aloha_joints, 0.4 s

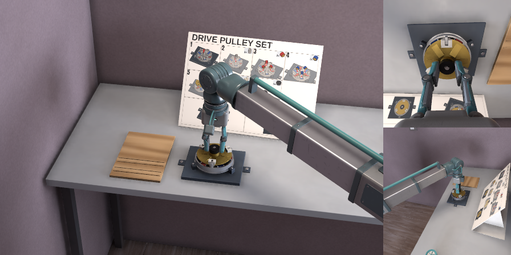R joints 36 95 173 172 0 -95 -129, 696 -476 78, 0 0 -100, 100 4 0, 31. Torso joints 525. Base. Camera 457 972 1185, 17 -80 -58, -98 -20 0
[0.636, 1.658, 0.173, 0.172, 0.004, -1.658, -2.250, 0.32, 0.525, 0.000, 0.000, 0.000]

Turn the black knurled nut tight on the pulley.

[0.636, 1.657, 0.172, 0.172, 0.002, -1.654, -1.120, 0.00, 0.525, 0.000, 0.000, 0.000]
